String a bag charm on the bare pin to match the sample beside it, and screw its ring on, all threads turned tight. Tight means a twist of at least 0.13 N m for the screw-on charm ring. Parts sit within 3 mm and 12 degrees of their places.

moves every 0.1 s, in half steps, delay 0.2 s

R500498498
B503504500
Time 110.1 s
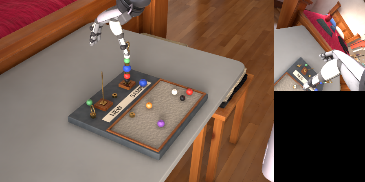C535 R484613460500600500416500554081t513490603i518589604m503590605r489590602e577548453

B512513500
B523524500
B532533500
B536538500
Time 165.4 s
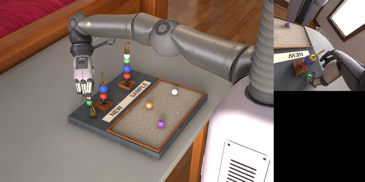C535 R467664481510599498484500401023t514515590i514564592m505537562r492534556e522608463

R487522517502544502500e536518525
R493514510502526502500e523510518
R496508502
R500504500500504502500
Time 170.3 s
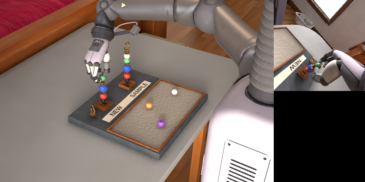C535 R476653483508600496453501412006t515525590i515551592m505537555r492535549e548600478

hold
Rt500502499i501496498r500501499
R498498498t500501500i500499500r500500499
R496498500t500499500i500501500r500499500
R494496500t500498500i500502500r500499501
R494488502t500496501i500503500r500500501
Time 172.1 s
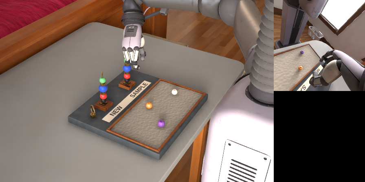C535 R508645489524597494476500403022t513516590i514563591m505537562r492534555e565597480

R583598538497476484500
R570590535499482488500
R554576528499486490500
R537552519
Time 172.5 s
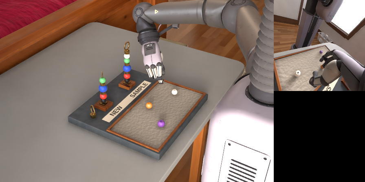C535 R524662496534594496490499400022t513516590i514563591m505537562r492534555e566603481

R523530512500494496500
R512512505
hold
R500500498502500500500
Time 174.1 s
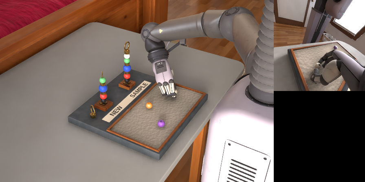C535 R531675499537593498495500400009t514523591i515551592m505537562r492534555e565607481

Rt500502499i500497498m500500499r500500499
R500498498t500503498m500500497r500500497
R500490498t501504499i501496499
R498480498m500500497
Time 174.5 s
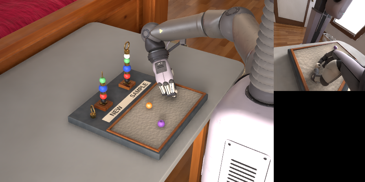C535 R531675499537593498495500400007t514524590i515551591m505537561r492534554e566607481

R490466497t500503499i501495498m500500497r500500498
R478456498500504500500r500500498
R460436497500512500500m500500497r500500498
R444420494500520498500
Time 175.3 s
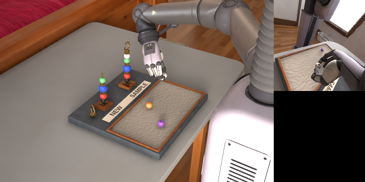C535 R518655498537593492479500402006t514525591i515550592m506537555r492535549e560601480

R394432468500546500500
R388448464500546500500
R381470461500544500500
R379490459500542500500
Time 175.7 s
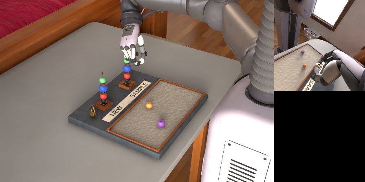C535 R499642493533593482453500412006t514525591i515550592m506537554r492535549e552598479

R391508462500534500500
R410516469500526500500
R438514477500516502500
R463506487
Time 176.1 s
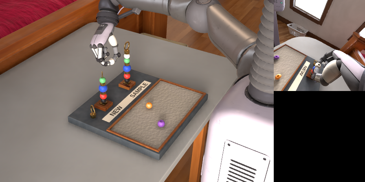C535 R479642486529592475435501424006t514525591i515550592m506537554r492535549e540599474

R484502493
hold
hold
R500498498
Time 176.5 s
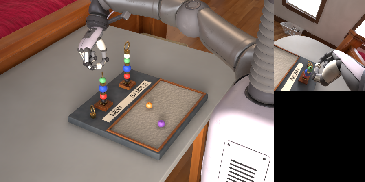C535 R474643485528593474432500427006t514525591i515550592m506537554r492535549e536600473

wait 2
R507498492
R513500487
R515498485
R513500487
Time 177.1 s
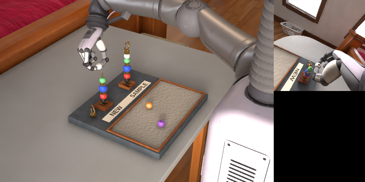C535 R475643484528593474432500427006t514525591i515550592m506537554r492535549e538599474

R507502492
R502510496
R500520498
R500530498
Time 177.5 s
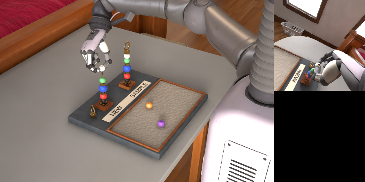C535 R477644483527593474432500427006t514525591i515550592m506537554r492535549e541599475

R500526498
R500516498
R500506498
hold
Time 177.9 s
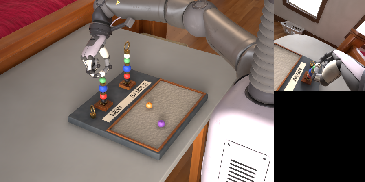C535 R477649483528593474432500427006t514525591i515550592m506537554r492535549e541601475

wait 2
Rt500502499i500498499
R500498498t499500500i500499500
R498498500t500498500i500501500
R496496502t500497501i500503500
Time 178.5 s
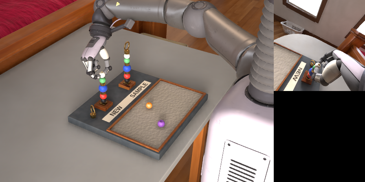C535 R477649483528593474432500427007t514525591i515551592m506537554r492535549e541601475

R492486505t500496500i500504499
R491472507502500500500t499492500i499509499m500500502r500500502
R489448507508500507500t500495500m500500505r500499504
R489428507513500513500t500498500m500500505r500499505
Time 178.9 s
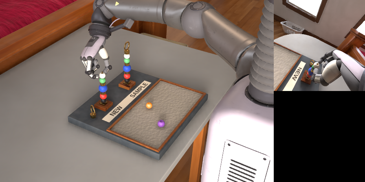C535 R476648484528593474432500427012t514521591i515555592m506537554r492535549e538601474

R489416507517500519500m500500505r500499504
R491418507519500519500
R492436505515500515500m500500502r500500502
R494456504509500511500
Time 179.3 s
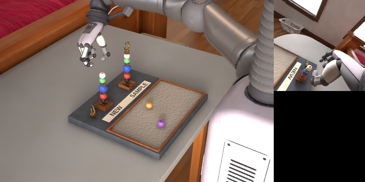C535 R473636486520596482432500427019t514517591i514561591m506537561r492534554e542594475

R496476500
R498488498502500502500
R500496498
hold
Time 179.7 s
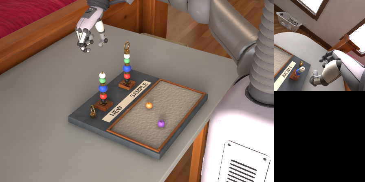C535 R472629487514598487432500427019t514517591i514561591m506537562r492534556e543591474

hold
Rt500499500i500501502
Rt500496506i498507508
Rt500486513i498517513
Rt499478512i499521510
Rt500478505i501516504
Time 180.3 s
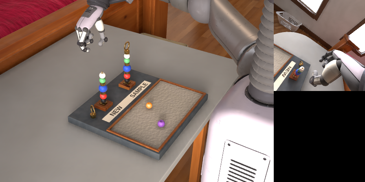C535 R472629487514598487432500427025t514514595i513567598m506537562r492534556e543591474

Rt499486500i501510500
hold
hold
hold
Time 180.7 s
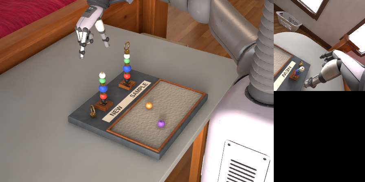C535 R472629487514598487432500427060t513490603i513588604m506537562r492534556e543591474

R500502494500496500500t500507501i500497501
R503506490500488500500t500515501i500488501
R503514482500474500500t500515501i500488501
R504518472500458500500t500511500i500490500
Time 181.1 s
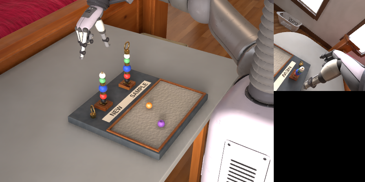C535 R472630486515598488435500424045t513500605i513579606m506537562r492534556e543591474

R505522462500436500500t500511500i500491500
R505522456500418500500t500506500i500490500
R507522454500408500500t500504500
R507522456502404500500t500503500
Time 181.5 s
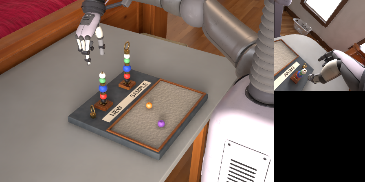C535 R473634482518598493463500407029t513511605i513568606m506537562r492534556e535593471

R507522460502404500500
R507522462500404500500t500499500i500498500e447484454
R507522464500404498500t500504499i500493499m500500499r500500499e453470452
R506522468500404500500t500502500i500500499m500500501r500500499e465464459
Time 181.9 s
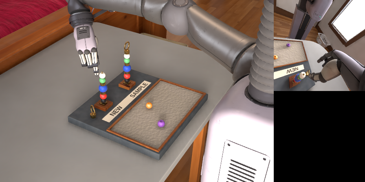C535 R474638475518598504521500402025t513513605i513564606m506537562r492534556e525595464

R506524472500404500500r500500501
R506526474500404500500i500503500r500500501
R506530476500404500500
R505530480500402500500
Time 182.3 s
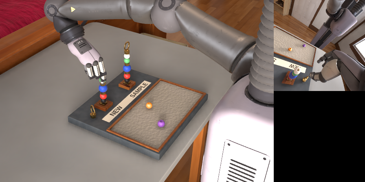C535 R475643470513598514572500431022t513515605i513563605m505537563r492534556e520589458

R503532484500402500500e501464484
R503532486500404500500
R503534488500404500500
R505536492500404500500
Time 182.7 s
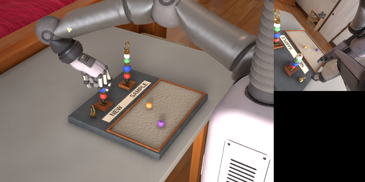C535 R475649468503598519599500484022t513515605i513564605m505537563r492534556e520584456

R502538496500404500500
R502540498500404500500
R500544500500404500500
R500546502500406500500
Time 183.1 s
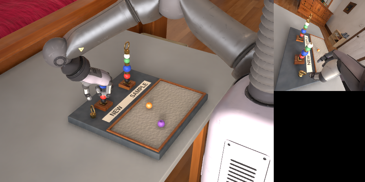C535 R475656467492598517591500542022t513515605i513564605m505537563r492534556e523580457

R500544502500418500500
R500538502500434500500
R498528502500456502500
R500520500500472500500
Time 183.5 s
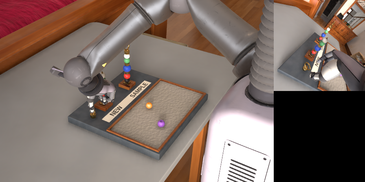C535 R475664468485598511558500581022t513515605i513564605m505537563r492534556e527578460

R500510498500486500500
R500504498500494500500
hold
hold
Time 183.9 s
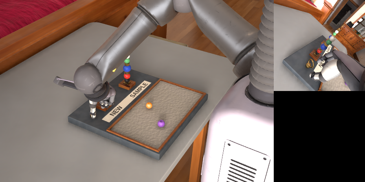C535 R475666468483598509547500588022t513515605i513564605m505537563r492534556e528578461

hold
R494508504t500506500i500496500
R485518507
R479526510t500506500i500496500
R479524508t500505500i500496500
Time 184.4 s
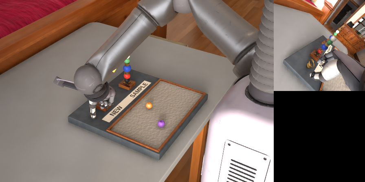C535 R474668468483598509547500588017t513519605i513561605m506537563r492534556e527579461

R486516505t500505500i500496500
Rt500505500i500496500
Rt500505500i500496500
Rt500505500i500496500
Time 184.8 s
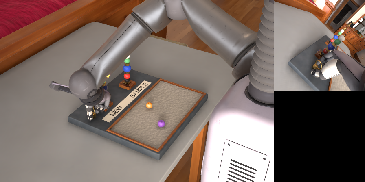C535 R471671470483598509547500588009t513525605i513556605m506537563r492534556e524583460

Rt500505500i500496500
Rt500503499i500498500
Rt500507497i501494498m500500498r500500498
Rt500509496i501492497m500500497
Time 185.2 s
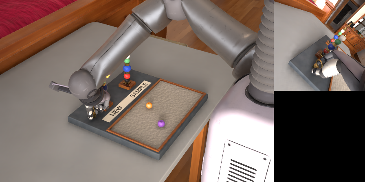C535 R471671470483598509547500588005t513528605i513554606m506537563r492534556e524583460

Rt500508497r500500497
R500496498t501506499i501494499m500500497
R500488498t501504499i501496499r500500498
R502480498m500500497r500500498
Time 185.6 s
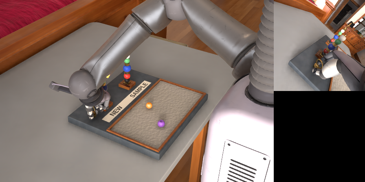C535 R471671470483598509547500588004t513529604i513553605m506537560r492534553e524583460

R510468497500498500500i500496499r500501498
R519458493500492500500
R531444494500478500500
R538434497502460500500
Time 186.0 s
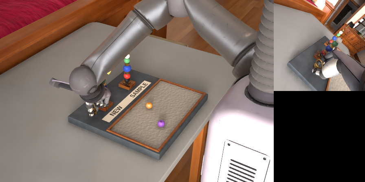C535 R472667470483598508546500589004t513528604i513554605m506537557r492535551e527579461

R546426505500440500500
R545422511500428500500
R542424523500422500500t500506499i501494499
R534428533500420500500t500507498i501493498m500500499r500500499
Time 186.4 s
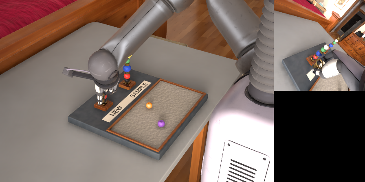C535 R479655470481598503516500599004t513528604i513554605m506537557r492535551e543569465

R520436550500422500500t500508498i501492498m500500498r500501498
R506444561500426500500t501509498i501491498
R489460561502438500500m500500498r500501498
R478476553502454500500m500501498
